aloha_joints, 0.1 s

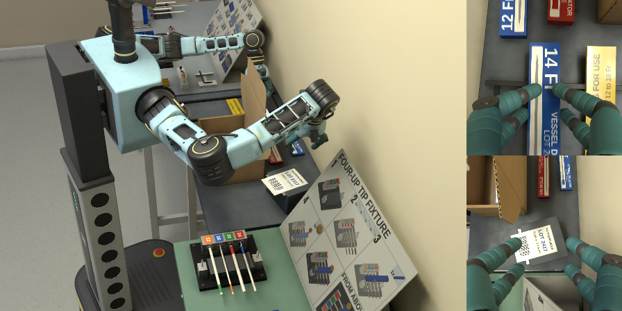R joints 32 103 -17 101 127 -93 26, 390 -408 232, 12 41 -91, 96 -28 0, 51, tips 19 -34 131, 19 33 131, -19 33 131, -19 -33 131. L joints 62 21 -53 70 79 -92 26, 547 65 39, -10 -41 -91, -97 24 0, 11, tips 19 17 128, 19 -10 126, -19 -27 131, -19 27 131. Torso joints 669. Base. Camera -372 -1390 1157, 38 68 -62, 88 -48 2
[1.084, 0.374, -0.933, 1.222, 1.381, -1.607, 0.445, 0.10, 0.019, 0.017, 0.128, 0.019, -0.010, 0.126, -0.019, -0.027, 0.131, -0.019, 0.027, 0.131, 0.557, 1.790, -0.289, 1.756, 2.210, -1.617, 0.458, 0.45, 0.019, -0.034, 0.131, 0.019, 0.033, 0.131, -0.019, 0.033, 0.131, -0.019, -0.033, 0.131, 0.669, 0.000, 0.000, 0.000]

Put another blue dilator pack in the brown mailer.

[1.148, 0.379, -0.927, 1.237, 1.422, -1.659, 0.483, 0.32, 0.019, 0.026, 0.131, 0.019, -0.026, 0.131, -0.019, -0.025, 0.131, -0.019, 0.026, 0.131, 0.556, 1.788, -0.285, 1.755, 2.210, -1.620, 0.459, 0.45, 0.019, -0.033, 0.131, 0.019, 0.034, 0.131, -0.019, 0.034, 0.131, -0.019, -0.034, 0.131, 0.669, 0.000, 0.000, 0.000]
